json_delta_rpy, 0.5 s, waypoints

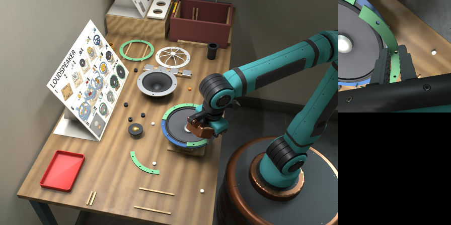R 427 238 955, 1 0 -100, -74 68 -1, 15. Base. Camera 448 965 1848, 11 -67 -73, -98 -18 3

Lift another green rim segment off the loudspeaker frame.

{"arm": {"position": {"x": -7.2, "y": 81.3, "z": -62.3}, "rotation": {"roll": 0.2, "pitch": 0.5, "yaw": 12.4}, "grip": 0.00}}
